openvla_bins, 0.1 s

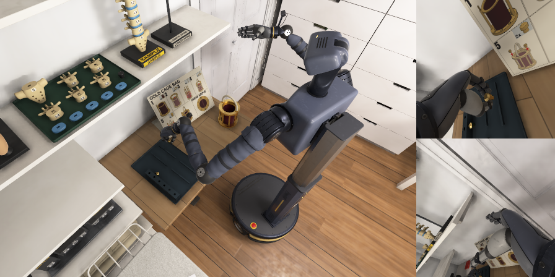R 212 -572 1276, -82 49 -30, -56 -63 54, 96, tips 15 -12 123, 21 106 124, 4 106 125, -13 107 122, -28 104 102. L -230 12 1372, -8 69 72, 92 34 -22, 14, tips 15 -30 124, 24 -60 125, 7 -59 126, -10 -41 57, -22 -41 52. Base. Camera 2058, 0 -57 -82

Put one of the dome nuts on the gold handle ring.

128 128 128 128 128 128 255 128 128 128 128 128 128 128 128 128 128 128 128 128 128 128 147 116 130 128 132 134 1 128 128 128 128 128 128 128 128 128 128 128 128 128 128 128 128 128 128
